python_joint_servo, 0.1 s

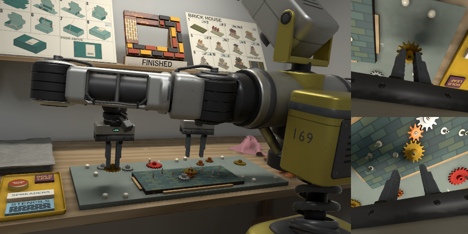R joints 87 11 -93 90 -93 86 -86, 417 21 95, 0 0 -100, 25 97 0, 38. L joints 93 70 -102 113 87 -82 38, 392 315 91, 0 0 -100, 9 100 0, 15. Torso joints 387. Base. Camera -444 549 404, 87 -45 -18, -44 -89 9
right.servo_j([1.518, 0.186, -1.629, 1.570, -1.618, 1.505, -1.505])
right.gripper.move(0.038)
left.servo_j([1.622, 1.221, -1.772, 1.972, 1.527, -1.423, 0.657])
left.gripper.move(0.015)
torso.move(0.387)
base.move(0.000, 0.000, 0.000)

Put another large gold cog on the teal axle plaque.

right.servo_j([1.518, 0.231, -1.629, 1.535, -1.616, 1.501, -1.602])
left.servo_j([1.647, 1.103, -1.790, 2.016, 1.536, -1.420, 0.843])
left.gripper.move(0.000)
torso.move(0.388)
